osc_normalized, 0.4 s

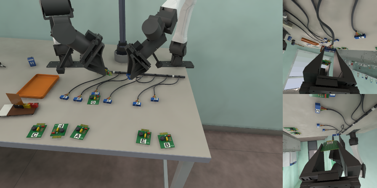R 352 -74 137, -12 76 -64, -98 -17 -3, 44. L 307 35 86, 21 -73 -65, 93 35 -9, 31. Camera 901 11 463, -77 9 -63, 8 100 4

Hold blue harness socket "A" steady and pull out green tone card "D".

[0.137, -0.297, 0.000, -0.008, 0.021, -0.193, 0.10, 0.059, -0.019, -0.035, 0.083, 0.064, 0.306, 0.44]
